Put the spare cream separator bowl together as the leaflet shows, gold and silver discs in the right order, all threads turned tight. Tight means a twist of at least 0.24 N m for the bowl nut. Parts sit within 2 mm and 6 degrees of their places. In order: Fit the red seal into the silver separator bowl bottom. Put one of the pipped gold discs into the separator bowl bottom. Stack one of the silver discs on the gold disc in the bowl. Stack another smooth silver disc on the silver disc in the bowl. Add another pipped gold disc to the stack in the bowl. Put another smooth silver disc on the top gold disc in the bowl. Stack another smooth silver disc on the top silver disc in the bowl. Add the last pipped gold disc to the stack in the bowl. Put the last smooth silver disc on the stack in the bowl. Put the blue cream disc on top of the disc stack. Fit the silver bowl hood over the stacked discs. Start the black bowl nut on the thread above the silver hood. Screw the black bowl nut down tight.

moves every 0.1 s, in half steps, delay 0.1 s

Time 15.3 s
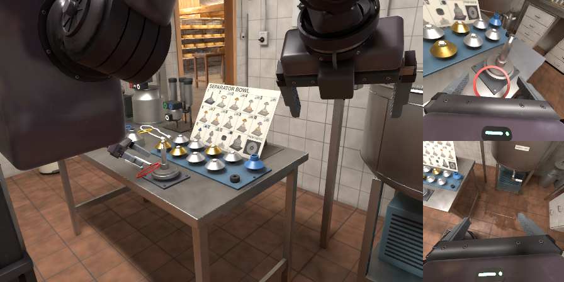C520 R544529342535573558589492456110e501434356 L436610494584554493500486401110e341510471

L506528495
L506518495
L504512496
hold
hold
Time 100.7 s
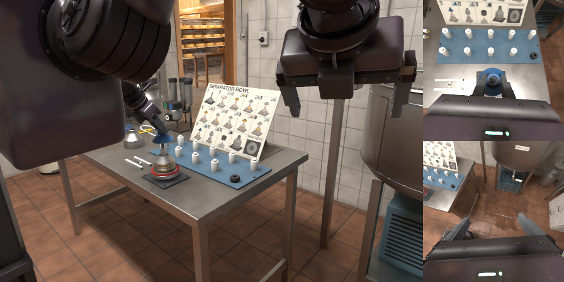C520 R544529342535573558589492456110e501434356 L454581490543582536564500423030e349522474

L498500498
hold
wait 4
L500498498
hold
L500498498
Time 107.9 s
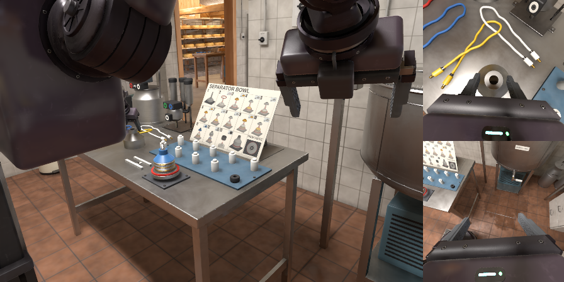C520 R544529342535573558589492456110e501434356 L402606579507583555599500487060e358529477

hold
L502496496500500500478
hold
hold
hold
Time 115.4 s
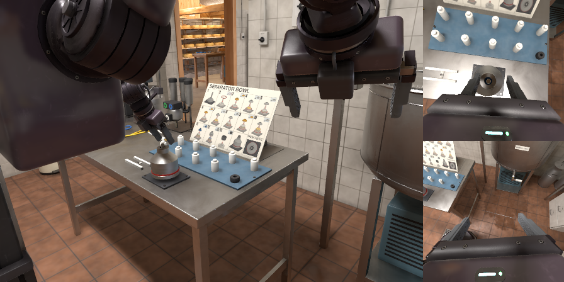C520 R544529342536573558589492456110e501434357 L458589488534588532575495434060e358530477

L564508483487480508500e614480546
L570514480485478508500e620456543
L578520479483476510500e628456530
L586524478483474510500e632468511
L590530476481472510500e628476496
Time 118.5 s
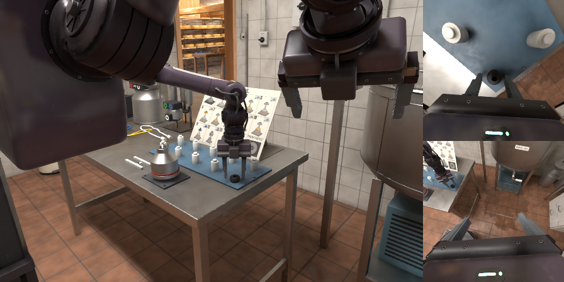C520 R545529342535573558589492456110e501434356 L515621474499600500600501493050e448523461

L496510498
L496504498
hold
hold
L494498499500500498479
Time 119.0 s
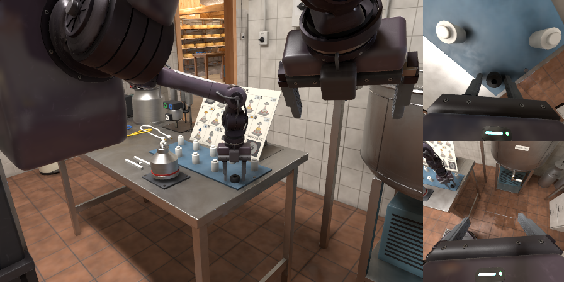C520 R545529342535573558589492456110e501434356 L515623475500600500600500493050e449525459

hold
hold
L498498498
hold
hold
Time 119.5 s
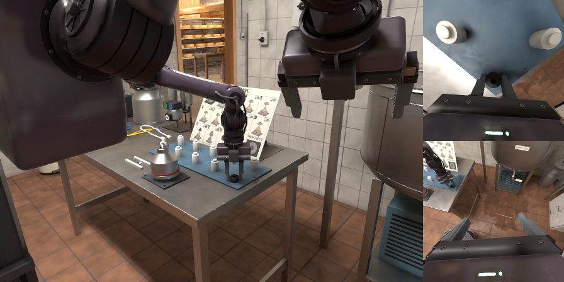C520 R545529342535573558589492456110e501434356 L515623474500600500600500493033e448525460

hold
L496498500500500500495
hold
hold
hold
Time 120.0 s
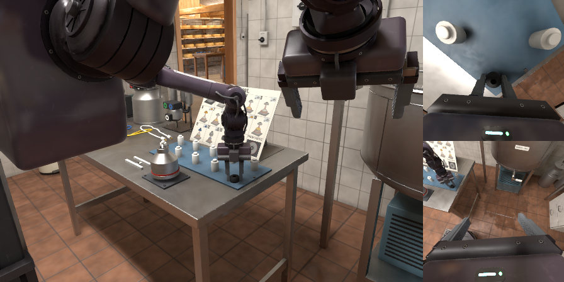C520 R545529342535573558589492456110e501434356 L516623475500600500600500493033e449525460

L494484499
L494468499500498500500
L488454501500494500500
L480448502500490500500
L470452505498480500500
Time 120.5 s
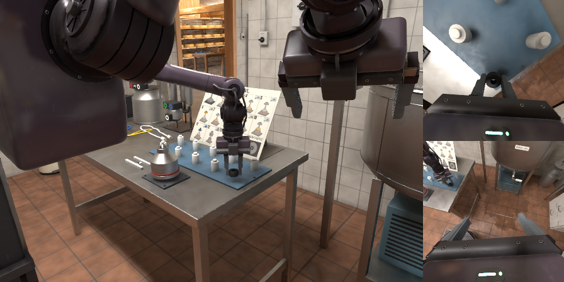C520 R545529342535573558589492456110e501434356 L514616475500600500600500496033e446522464

L464460506498470500500
L460466506500466500500e464484536
L459466509500464500500e462474536
L457466509500464500500e463476532
L457468509500464500500e463478528
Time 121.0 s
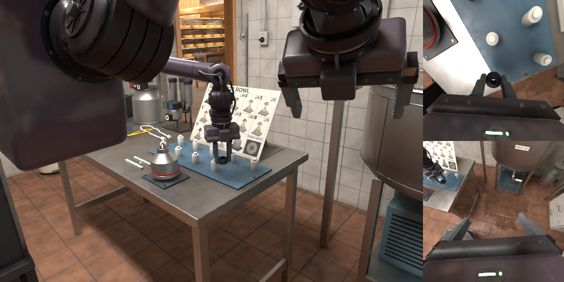C520 R545529342535573558589492456110e501434356 L505605477500600500597500526033e435517476

L457468509500464500500e465474526
L457468509498464500500e466472524
L457468509498464500500e468470522
L457472509500464500500e468472520
Re500500504 L455474509500466500500e464474516
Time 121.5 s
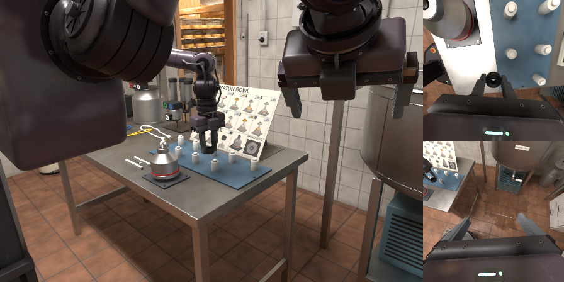C520 R545529342535573558589492456110e501434356 L494597479500600500584500555033e423509484

L453476509500466500500e466474516
L455478509500464500500e465474514
L455480509498464500500e463474512
Re504500502 L453482509498464500500e463474510
L453484509500464500500e464474506
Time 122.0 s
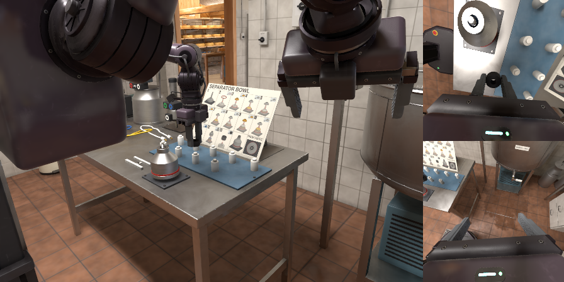C520 R545529342535573558589492456110e501434356 L481591482500600500557500582033e412502489

L451486510500466500500e460478506
L451488510500466500500e462476504
L451490510500464500500e460480504
L451492510500464500500e460482502
L449496510500464500500e460482500
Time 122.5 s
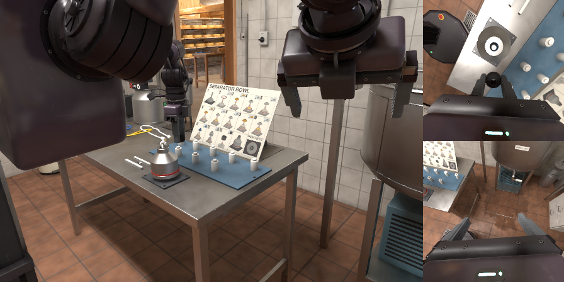C520 R544529342535573558589492456110e501434356 L468588485501600500526500597033e399495491

L449498510500466500500e462484498
L449498510500466500500e458494499
L453500509498466500500e460502499
L465504508498476500500
L478508504500486502500
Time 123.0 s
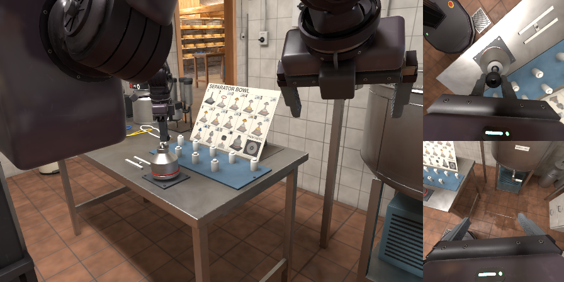C520 R544529342535573558589492456110e501434356 L456588488500600500496500600033e387492490

L488510501
L496508500502498500500
L500504498
hold
L498500498
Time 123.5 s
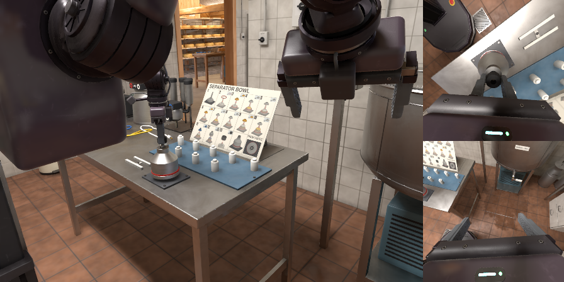C520 R544529342535573558589492456110e501434356 L453590489500600500489500599033e384493490

hold
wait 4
L502498498
hold
hold
hold
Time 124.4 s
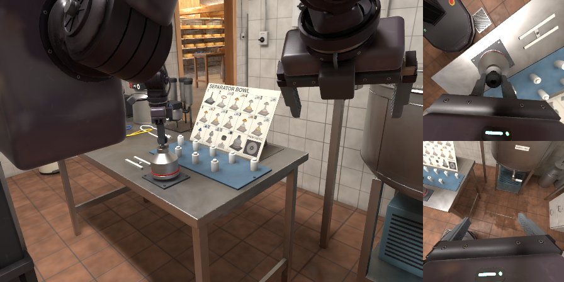C520 R544529342535573558589492456110e501434356 L453590489500600500489500599033e385493490

L500502496
L500504496
L500506496
L500508498
L498512498
L498514498
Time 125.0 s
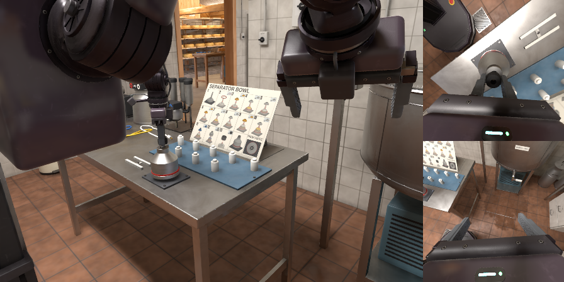C520 R544529342535573558589492456110e501434356 L453591489500600501489499599033e385494491

hold
L498514498498500500500
hold
hold
L496508498
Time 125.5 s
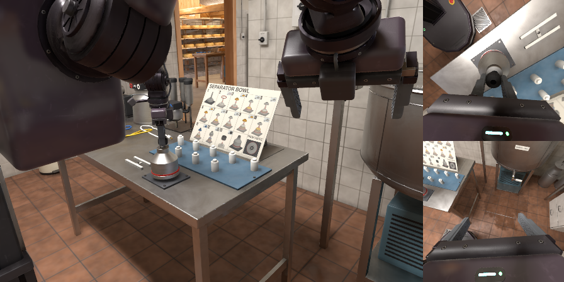C520 R544529342535573558589492456110e501434357 L453591488500600501489499599033e386494491

L496504498
L496498498
L496496498
L496498498
L498504496
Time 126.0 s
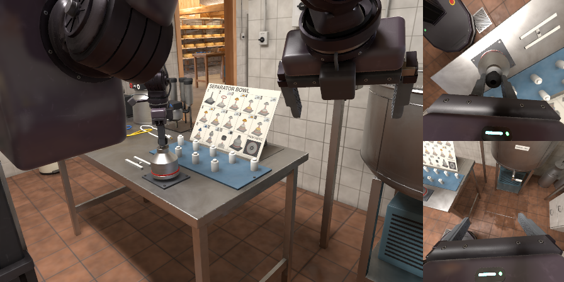C520 R545529342535573558589492456110e501434356 L453591489500600500489500599033e385494490

L498508496
L498508498
L498506498
hold
hold
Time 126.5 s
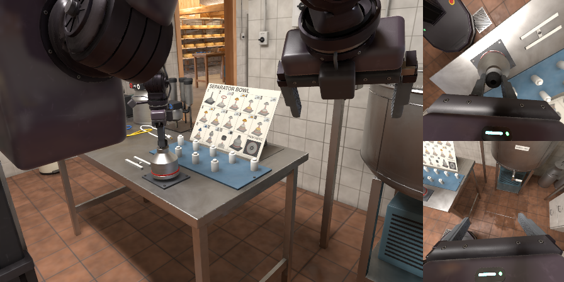C520 R544529342535573558589492456110e501434356 L453593489500600500489500599033e385495491

L498502498500544500500
L498502498500586500500e508486499
L498502496500600500500
L498502496500602502500
L498502496500602502500
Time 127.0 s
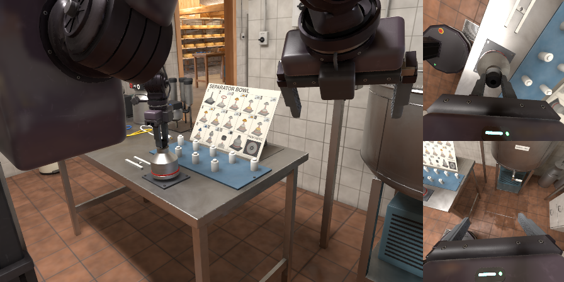C520 R544529342535573558589492456110e501434356 L453593489501600500539500592033e385493490

L498502496500602500500e512484499
L498502496500604500500
L498502496500602500500
L498502496500602500500e506502499
L498502496500602502500
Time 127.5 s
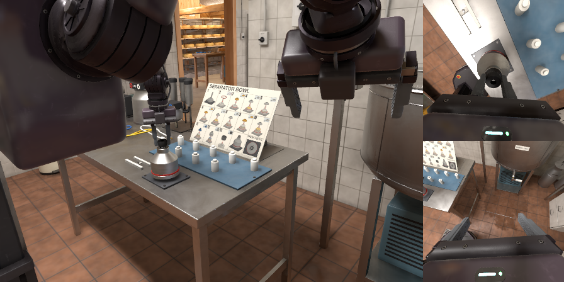C520 R544529342535573558589492456110e501434356 L453593489500600500598500520033e387489490

L498502496500602500500
L498502496500602500500e500508502
L498502496500604500500
L498502496500604500500
L498502496500602500500e502504500
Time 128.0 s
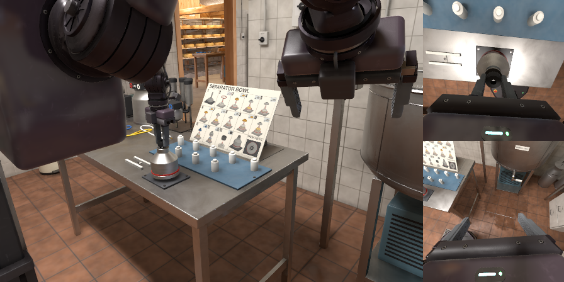C520 R544529342535573558589492456110e501434356 L453593489500600501564500423033e387489490

L496502496498602500500
L496502496498602500500
L496502496500602502500e502506502
L496502496500602502500
L498502496498602500500
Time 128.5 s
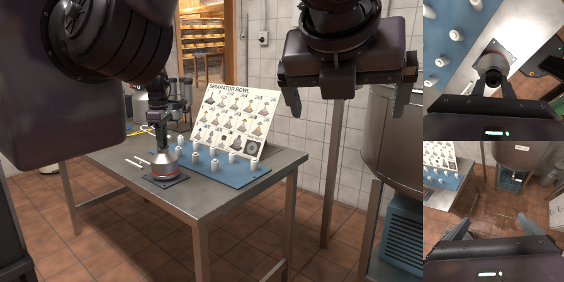C520 R545529342535573558589492456110e501434357 L453593489500600501482501402033e387489490

L498502498498602500500e500506502
L498502498500602500500
L498502498500602500500
L498502498500596500500
L498502498498558500500
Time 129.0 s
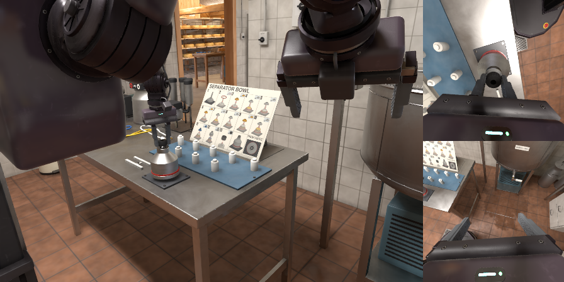C520 R544529342535573558589492456110e501434356 L453593489500600501405501468033e387489490

L498502498498520502500
hold
L498504498500500500500
hold
L498498498500500500500
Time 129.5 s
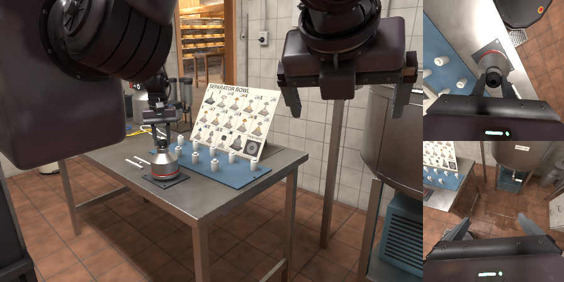C520 R544529342535573558589492456110e501434356 L453593489500600501401500484033e388488490

hold
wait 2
L498498498500500500510
L498498498500500500509
hold
hold
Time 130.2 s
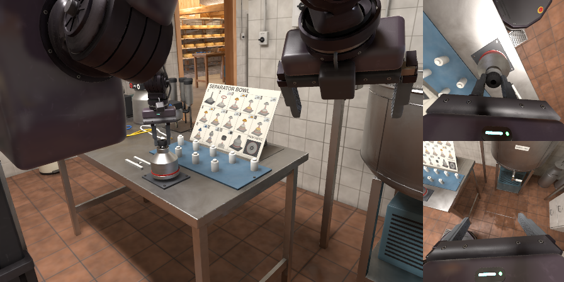C520 R544529342535573558589492456110e501434356 L453593489500600500401500484033e388488490

hold
L500500500
L500500500500498500500
L500500498500464500500
L498502498500420498500
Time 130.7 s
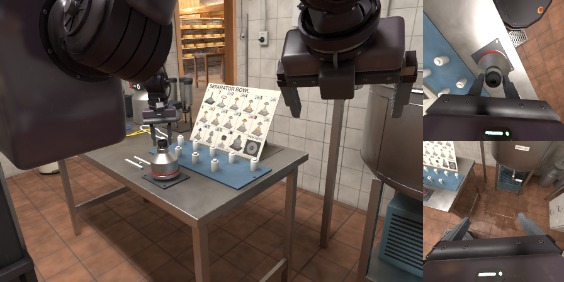C520 R544529342535573558589492456110e501434356 L453593489500600500401500484042e388488490

L498502498500400498500
L498500498500396500500
L500498498500394500500e502512502
L498498498500394500500
L498498498500394500500
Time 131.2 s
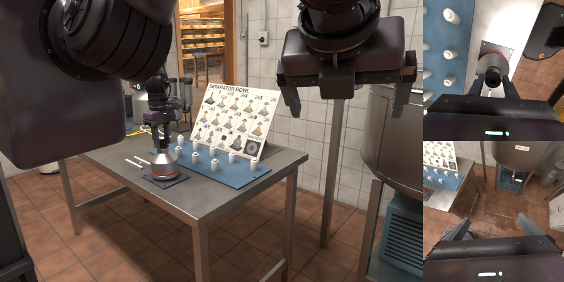C520 R544529342535573558589492456110e501434356 L453593489500600500452500413042e386492490

L498500498500396500500
L498500498502396500500e502508500
Re496502504 L500498498502394500500
L500496498500394500500
L500498498500394500500
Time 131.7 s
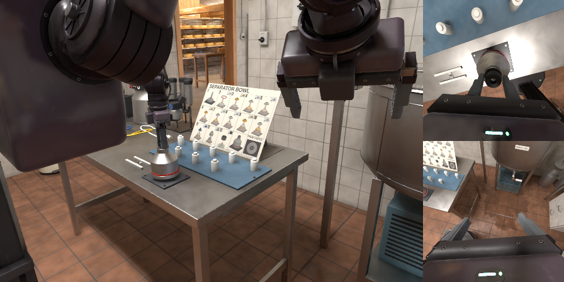C520 R544529342535573558589492456110e501434357 L453594489500600500539500408042e385495491

L498500498500394500500
L498498500500396498500
L498500500500396500500
L498500498500394500500
L500498498502394500500e502506500
